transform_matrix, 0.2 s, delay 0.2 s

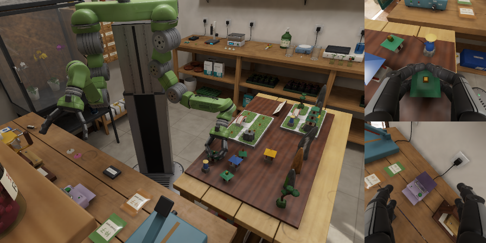R 587 -162 300, 69 -13 -71, 20 -91 36, 126, tips 18 -74 147, 18 74 147, -18 74 147, -18 -74 147. L 438 419 41, 66 -29 -70, -41 -91 0, 0, tips 18 8 143, 18 -7 142, -18 -23 147, -18 25 147. Base. Camera 1271 336 793, -83 -6 -55, -4 100 -5
right matrix: 0.693 0.197 0.693 0.587 0.387 -0.913 -0.128 -0.162 0.608 0.357 -0.709 0.300; gripper: 0.126; thumb: 0.018 -0.074 0.147; index: 0.018 0.074 0.147; middle: -0.018 0.074 0.147; ring: -0.018 -0.074 0.147
left matrix: 0.634 -0.406 0.658 0.438 -0.284 -0.914 -0.290 0.419 0.719 -0.003 -0.695 0.041; gripper: 0.000; thumb: 0.018 0.008 0.143; index: 0.018 -0.007 0.142; middle: -0.018 -0.023 0.147; ring: -0.018 0.025 0.147
base: 0.000 0.000 0.000

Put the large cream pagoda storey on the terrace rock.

left matrix: 0.634 -0.406 0.658 0.438 -0.284 -0.914 -0.290 0.420 0.719 -0.003 -0.695 0.049; thumb: 0.018 0.007 0.143; index: 0.018 -0.004 0.141; middle: -0.018 -0.008 0.142; ring: -0.018 0.010 0.142
